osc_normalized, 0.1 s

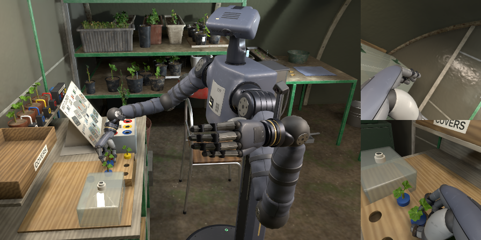R 553 -157 72, -21 47 -86, 91 41 0, 13, tips 15 27 124, 15 68 125, 7 44 67, -10 40 59, -21 40 54. L 360 487 529, 86 -49 -13, -50 -79 -36, 96, tips 15 12 123, 21 -106 124, 4 -106 125, -13 -107 122, -28 -104 102. Base. Camera 564 1028 828, -25 -87 -43, -96 27 0

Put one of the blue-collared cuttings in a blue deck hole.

[-0.001, -0.018, 0.094, 0.000, 0.000, 0.000, 0.99, 0.000, 0.000, 0.000, 0.000, 0.000, 0.000, 0.000, 0.000, -0.009, 0.000, 0.000, 0.000, -0.001, 0.004, -0.007, 0.000, 0.000, 0.000, 0.000, 0.000, 0.000, -1.00, 0.000, 0.000, 0.000, 0.000, 0.000, 0.000, 0.000, 0.000, 0.000, 0.000, 0.000, 0.000, 0.000, 0.000, 0.000, 0.000, 0.000, 0.000]
